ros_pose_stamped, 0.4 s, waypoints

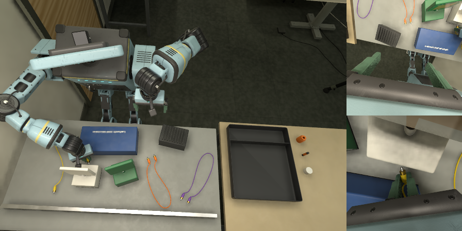R 496 -51 58, 8 4 -100, 46 -89 0, 13. L 351 306 433, 0 0 -100, 0 -100 0, 110. Base. Camera 765 378 1234, -44 3 -90, -4 100 5
right_pose: {position: {x: 0.4964, y: -0.0512, z: 0.0577}, orientation: {x: -0.971, y: -0.235, z: -0.044, w: 0.011}}
right_gripper: {position: 0.0126}
left_pose: {position: {x: 0.3507, y: 0.3060, z: 0.4331}, orientation: {x: 1.000, y: 0.001, z: 0.001, w: 0.000}}
left_gripper: {position: 0.1100}
base: {forward: 0.0000, left: 0.0000, turn_left: 0.000}

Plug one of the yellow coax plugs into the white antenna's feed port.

right_pose: {position: {x: 0.4933, y: -0.0446, z: 0.0494}, orientation: {x: -0.992, y: -0.119, z: -0.048, w: 0.006}}
right_gripper: {position: 0.0000}
left_pose: {position: {x: 0.3508, y: 0.3060, z: 0.4331}, orientation: {x: 1.000, y: 0.001, z: 0.001, w: 0.000}}
base: {forward: -0.0002, left: 0.0001, turn_left: 0.000}
